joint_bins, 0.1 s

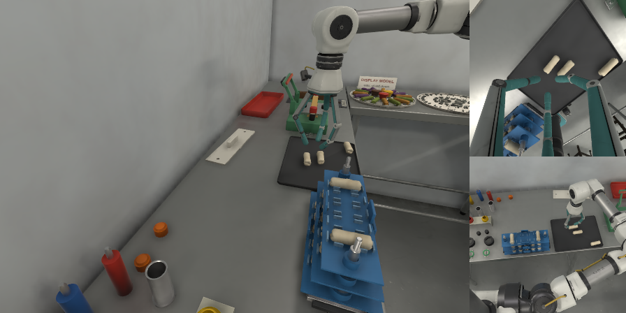R joints 123 69 -118 95 -81 86 4, 524 -384 93, 0 0 -100, -94 -34 0, 38, tips 0 -25 200, 22 13 200, -22 13 200. Torso joints 260. Base. Camera 488 263 414, 35 -78 -52, -92 -40 -2

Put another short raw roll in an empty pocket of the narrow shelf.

124 127 127 122 127 126 130 55 128 128 128 128 128 128 128 128 128 128 128 128 128
